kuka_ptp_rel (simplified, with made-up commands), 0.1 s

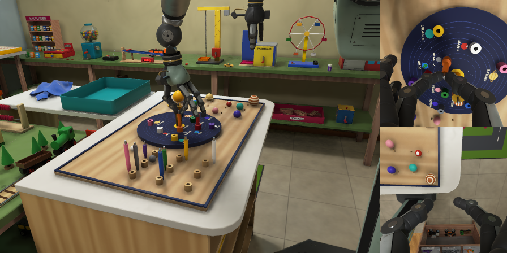R joints 141 67 -134 126 -83 17 -133, 409 -363 251, 0 0 -100, 10 -100 0, 31, tips 0 -25 145, 23 102 129, 0 23 146, -23 102 129. L joints 100 10 -120 80 -67 20 -29, 555 65 103, -10 2 -100, 98 -15 -10, 1, tips 0 11 144, 23 -77 145, 0 -7 146, -23 -77 145. Torso joints 760. Base. Camera 162 891 435, 36 -84 -40, -92 -38 -3

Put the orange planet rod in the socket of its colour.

R: GRIP(30.8)
L: PTP_REL {A1 -0.29, A2 -0.02, A3 -0.09, A4 -0.06, A5 0.18, A6 -0.23, A7 0.01}
L: GRIP(0.0)
L: SET_middle({middle_x 0.0, middle_y 1.1, middle_z -0.5})
